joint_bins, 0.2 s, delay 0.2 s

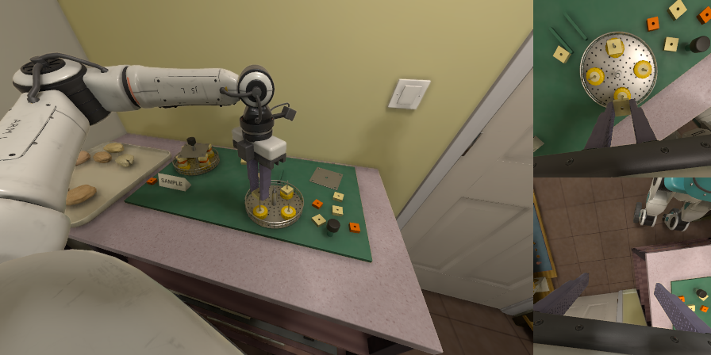R joints 147 52 -121 98 -55 103 -140, 400 -300 263, 0 0 -100, 0 100 0, 128. L joints 114 52 -105 108 -75 90 39, 431 244 99, 0 0 -100, -26 -97 0, 29. Torso joints 365. Base. Head 32 39. Camera 143 45 432, 66 41 -63, 52 -85 0

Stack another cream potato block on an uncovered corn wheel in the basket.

128 128 128 128 128 128 128 255 123 129 126 130 124 123 129 50 128 128 128 128 128 128
